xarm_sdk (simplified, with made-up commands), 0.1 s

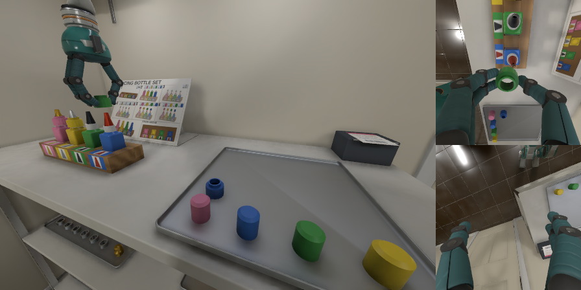R 398 -316 367, 0 0 -100, 0 100 0, 126, tips 0 -75 146, 12 74 147, -12 74 147. L 298 540 190, 1 -1 -100, 96 27 1, 30, tips 0 23 145, 12 -23 147, -12 -24 147. Base. Head 39 20. Camera 180 59 207, 73 59 -34, 63 -78 0
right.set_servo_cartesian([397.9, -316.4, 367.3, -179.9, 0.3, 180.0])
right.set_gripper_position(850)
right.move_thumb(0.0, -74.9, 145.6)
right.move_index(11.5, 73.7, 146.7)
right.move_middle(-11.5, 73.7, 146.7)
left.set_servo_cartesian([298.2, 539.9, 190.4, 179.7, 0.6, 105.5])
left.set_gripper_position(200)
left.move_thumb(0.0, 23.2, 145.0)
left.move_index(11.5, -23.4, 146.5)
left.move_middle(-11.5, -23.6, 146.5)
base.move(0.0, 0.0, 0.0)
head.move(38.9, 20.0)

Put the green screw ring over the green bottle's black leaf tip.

right.set_servo_cartesian([398.2, -316.5, 367.4, -179.8, 0.3, 179.9])
right.move_index(11.5, 73.6, 146.8)
right.move_middle(-11.5, 73.6, 146.8)
left.set_servo_cartesian([288.8, 579.7, 199.6, 179.8, 0.3, 114.5])
left.set_gripper_position(100)
left.move_thumb(0.0, 7.6, 139.1)
left.move_index(11.5, -10.5, 142.6)
left.move_middle(-11.5, -10.7, 142.6)
base.move(-0.1, 0.1, 0.0)
